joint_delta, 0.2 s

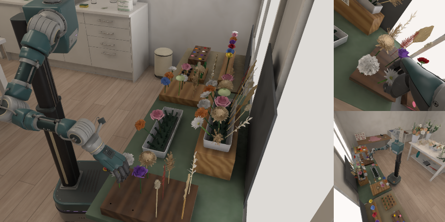R joints -25 43 34 96 52 -56 -4, 377 -543 130, 1 2 -100, 96 -28 0, 29, tips 15 26 123, 21 71 125, 4 70 124, -12 68 122, -27 71 109. Torso joints 885. Base. Camera 546 -1186 893, 2 81 -59, 100 0 3

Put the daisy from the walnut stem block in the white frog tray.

R490510521524507476513486t500500501i500496500m500500501r500498500l500498500
